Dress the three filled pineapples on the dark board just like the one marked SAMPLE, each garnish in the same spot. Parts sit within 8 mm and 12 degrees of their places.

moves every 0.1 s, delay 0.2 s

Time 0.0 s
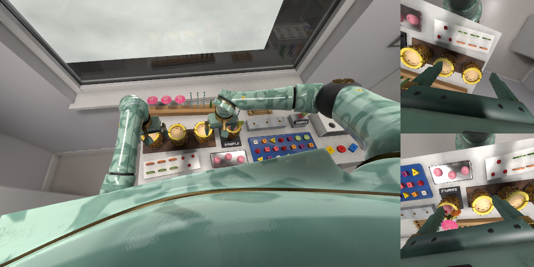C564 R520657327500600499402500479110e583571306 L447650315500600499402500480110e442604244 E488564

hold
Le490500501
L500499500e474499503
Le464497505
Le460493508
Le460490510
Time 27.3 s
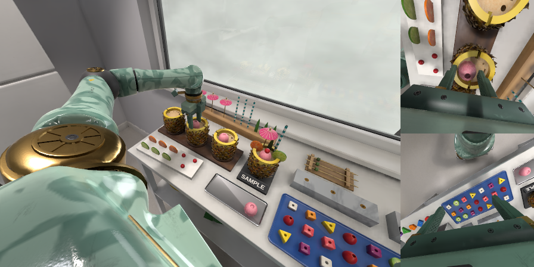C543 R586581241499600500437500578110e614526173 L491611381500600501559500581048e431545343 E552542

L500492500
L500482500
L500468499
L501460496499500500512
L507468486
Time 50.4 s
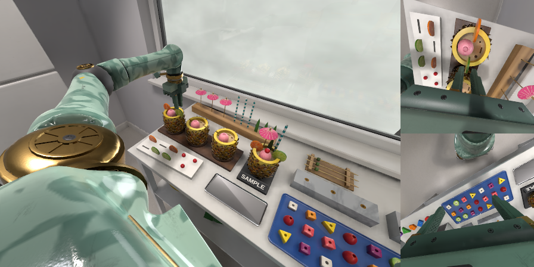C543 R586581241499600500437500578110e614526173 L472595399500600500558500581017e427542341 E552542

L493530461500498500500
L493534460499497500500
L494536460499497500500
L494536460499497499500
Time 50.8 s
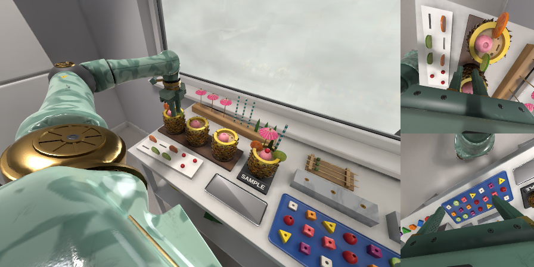C543 R586581241499600500437500578110e614526173 L469605384499600501555500583022e417539335 E552542

L494534461499498499500
L494531465500498500500
L495523473500498500500
L497514483
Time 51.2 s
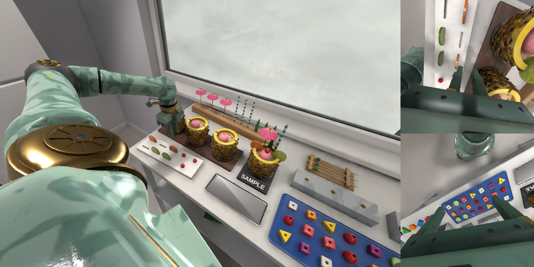C543 R586581241499600500437500578110e614526173 L467620367500600501552500585022e411537331 E552542

L499506492
hold
L500500499
hold
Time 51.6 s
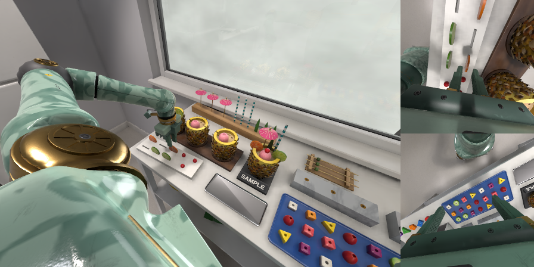C543 R586581241499600500437500578110e614526173 L466623362500600500551500586022e410536330 E552542

L500500500
L499503501
L499508501
L499515501
L500520500
L500517500
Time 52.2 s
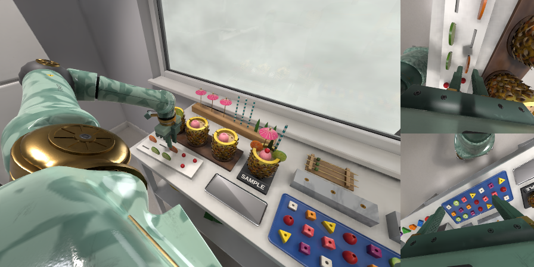C543 R586581241499600500437500578110e614526173 L466626363500600500551500586022e411537331 E552542

L500511500
hold
L500501500
hold
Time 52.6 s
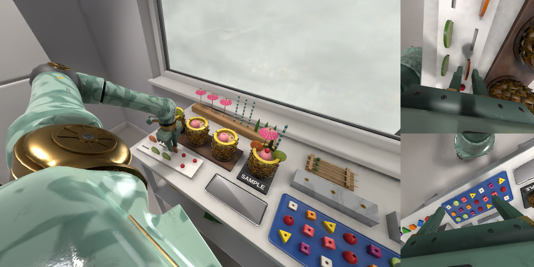C543 R586581241499600500437500578110e614526173 L466633363500600500551500586022e413539333 E552542

L499500500500500500478
hold
hold
L500499500
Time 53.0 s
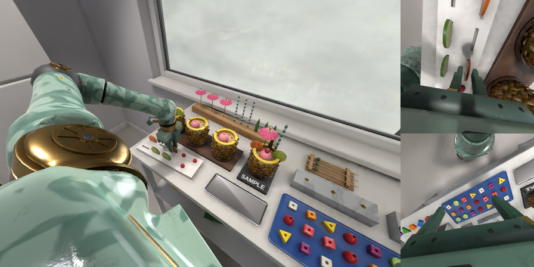C543 R586581241499600500437500578110e614526173 L466633363500600500551500586004e413539333 E552542

hold
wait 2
L500492499
L500482499
L501468501
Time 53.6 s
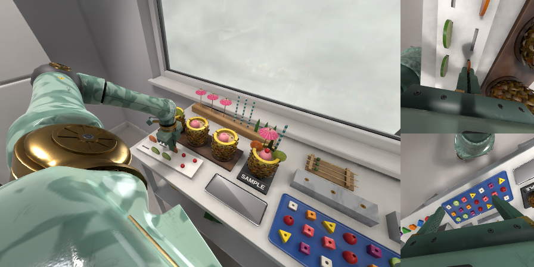C543 R586581241499600500437500578110e614526173 L466632363500600500551500586003e413539333 E552542

L503457505
L508454512
L514456520499502500500
L521464528499504500500
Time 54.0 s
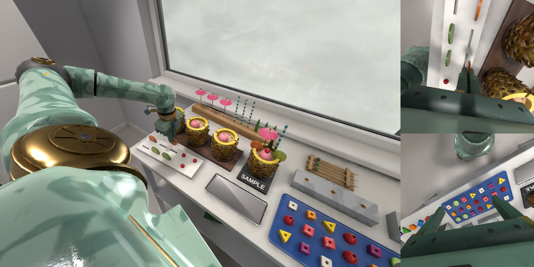C543 R586581241499600500437500578110e614526174 L468615366500600501551499586003e410535330 E552542

L525471535500504500500
L527477537500504500500
L525482535501504500500
L519492527501503500500e527508515
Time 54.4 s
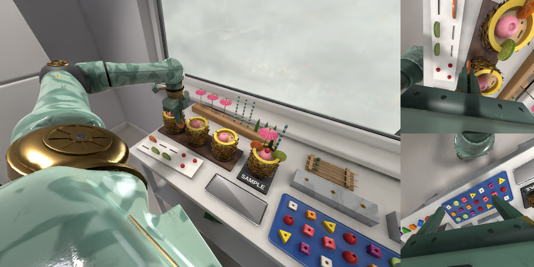C543 R586581241499600500437500578110e614526173 L478602380500600499556501583003e420540337 E552542

L512501517
L506503508501501500500
L501502502
hold
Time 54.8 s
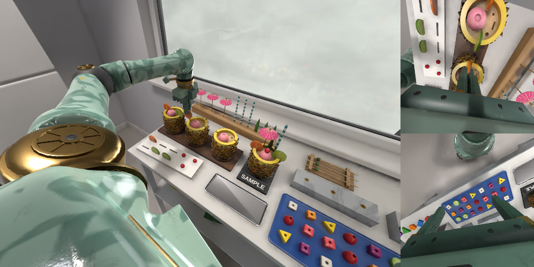C543 R586581241499600500437500578110e613526173 L484600388500600500559500581003e428543342 E552542

hold
hold
L502503503
L503506506
L503508504
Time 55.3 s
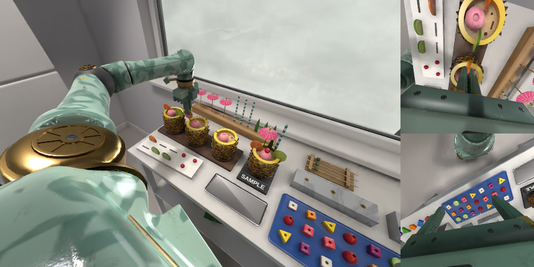C543 R586581241499600500437500578110e614526173 L484601389500600500559500581003e429543342 E552542

L501508501
L500505500
hold
hold
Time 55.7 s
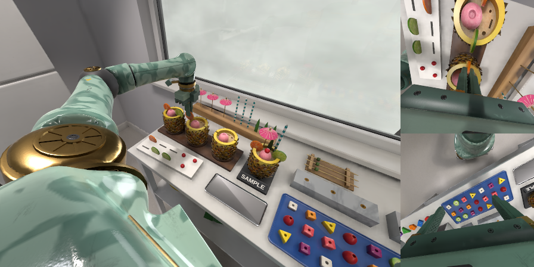C543 R586581241499600500437500578110e614526173 L485604390500600500559500581003e430544343 E552542

hold
L500504500
L500508500500500500512
L500506499
hold
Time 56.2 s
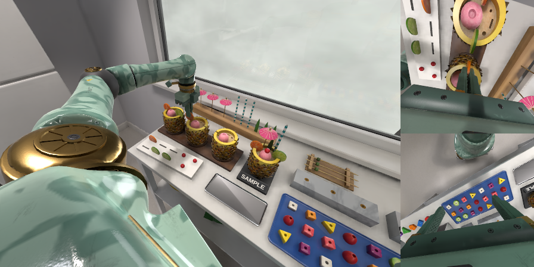C543 R586581241499600500437500578110e614526173 L485606390500600500559500581016e431545343 E552542

L499499500
hold
hold
hold
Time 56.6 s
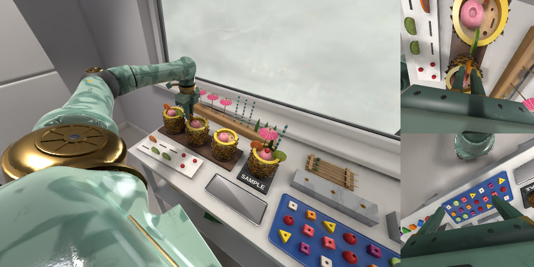C543 R586581241499600500437500578110e614526173 L485607390500600500559500581015e430545343 E552542

L500493499
L500484499
L500471499
L498465497500500500507
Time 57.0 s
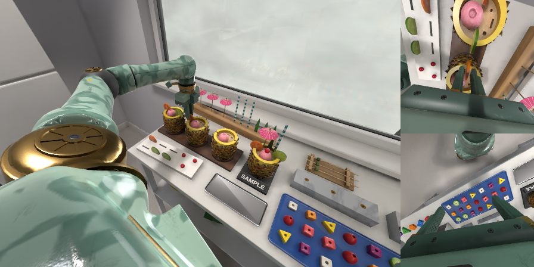C543 R586581241499600500437500578110e614526173 L485604390500600500559500581015e430544343 E552542

L491481487500499500500
L483504475500498500500
L478520468500498500500
L477526467499497500500
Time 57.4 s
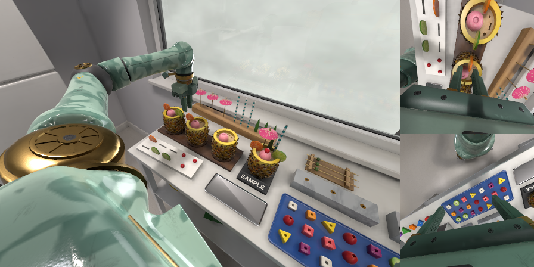C543 R586581241499600500437500578110e613526173 L481596385500600501558499582022e424541340 E552542

L478529466
L478530466500498500500
L477529466500497500500
L477528466
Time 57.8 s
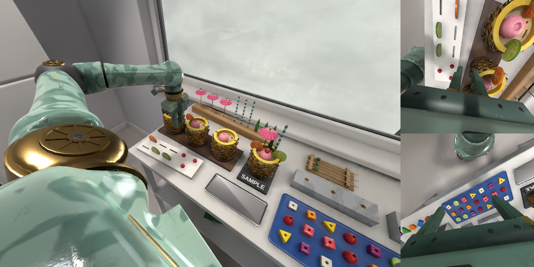C543 R586581241499600500437500578110e613526173 L471608370500600501555499584022e412537332 E552542

L478528467499498500500e484493485
L480526470499498500500
L486518478
L491511486500499500500
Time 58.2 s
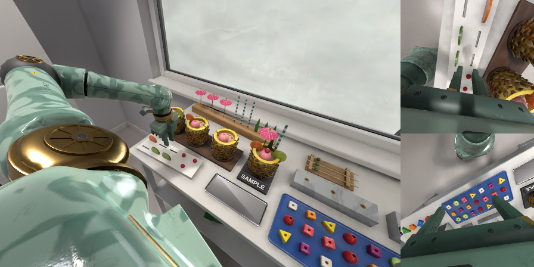C543 R586581241499600500437500578110e614526173 L462621356500600500552500585022e405533325 E552542

L496505494
L498501498
hold
hold
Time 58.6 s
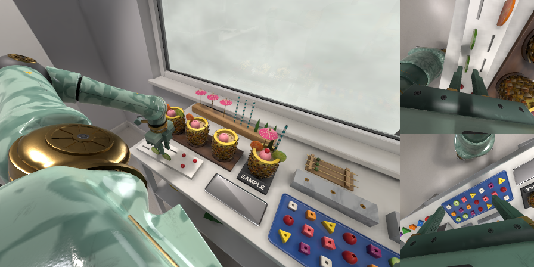C543 R586581241499600500437500578110e614526173 L460624352500600500551500586022e404532324 E552542

L500504500
L501509500
L501515500
L500519500
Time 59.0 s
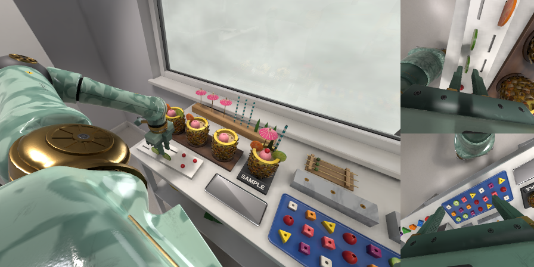C543 R586581241499600500437500578110e614526174 L460626352500600500551500586022e404533325 E552542

L500517500
L500511499
L500505500
hold
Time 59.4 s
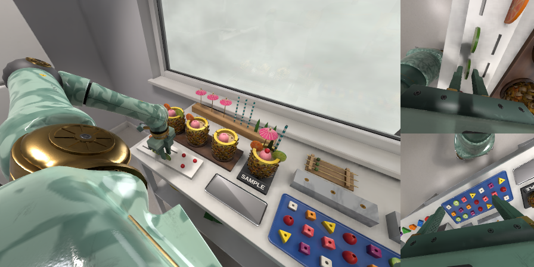C543 R586581241499600500437500578110e614526173 L460633352500600500551500586022e407535327 E552542

hold
L500499499500500500478
hold
hold
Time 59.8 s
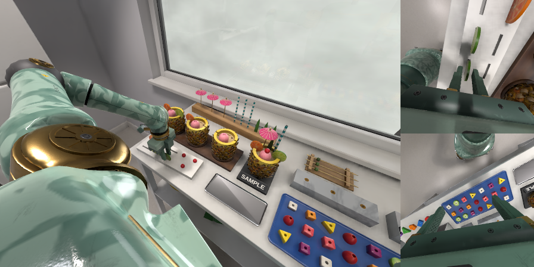C543 R586581241499600500437500578110e614526173 L460633352500600500551500586011e407535328 E552542

hold
hold
hold
L500493500
L500484500
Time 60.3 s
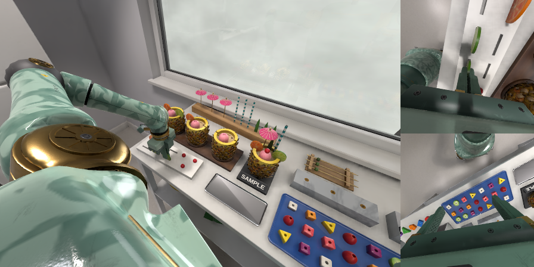C543 R586581241499600500437500578110e614526173 L460633352500600500551500586003e407535327 E552542

L501471501
L504461502
L513459507
L523462513499501500500
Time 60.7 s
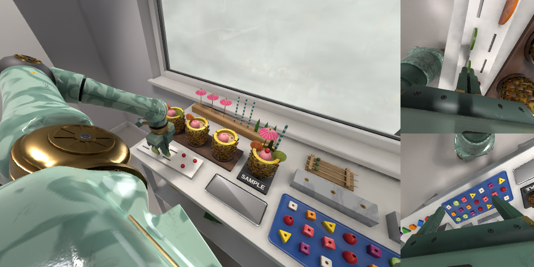C543 R586581241499600500437500578110e614526173 L461621353500600501551499586003e404531324 E552542

L532468518499502500500
L537472520500503500500
L538474521500503500500
L537474521500502500500
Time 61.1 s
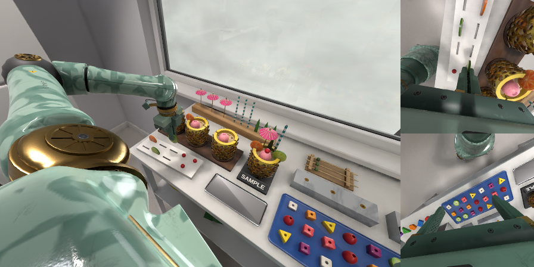C543 R586581241499600500437500578110e614526173 L473607360500600500553500585003e410535330 E552542

L537474521500502500500
L538477521501503500500
L537490521501503500500
L534505519501502500500e534509515
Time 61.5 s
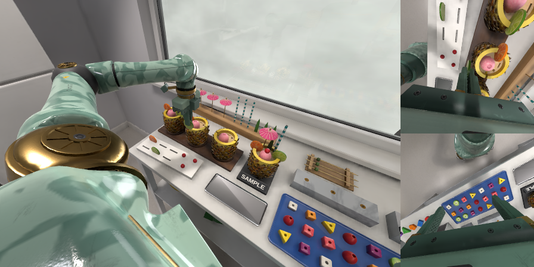C543 R586581241499600500437500578110e614526173 L490596370500600500557501582003e424542340 E552542

L523512513e523505509
L512511508501501499500e512506504
L504508503
hold
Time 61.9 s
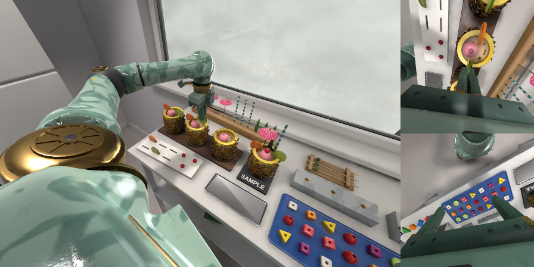C543 R586581241499600500437500578110e613526173 L500599375500600500558500581003e434545344 E552542

hold
hold
L502503502
L504507504500499501500
L504510504
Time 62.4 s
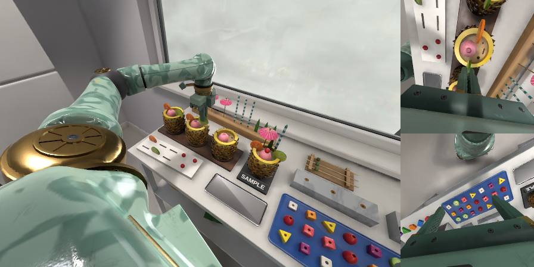C543 R586581241499600500437500578110e614526173 L501601376500600500559500581003e436546345 E552542

L502510502
L500506500
hold
hold
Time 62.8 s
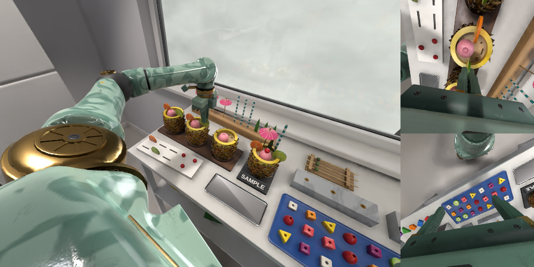C543 R586581241499600500437500578110e613526173 L502605377499600500558500581003e438548345 E552542

hold
L500504500
L499508499500500499512
L499506499
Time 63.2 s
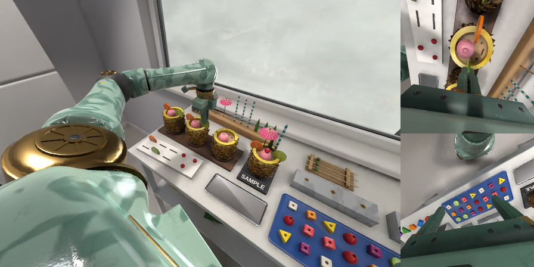C543 R586581241499600500437500578110e613526173 L502605378499600500558500581003e438548345 E552542

L500501500500500500500
hold
hold
hold
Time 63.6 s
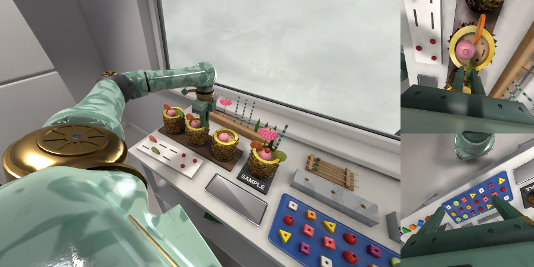C543 R586581241499600500437500578110e614526173 L502607377500600500558500581015e438549345 E552542

L499492499
L499483499
L499469499
L496462500500500500506
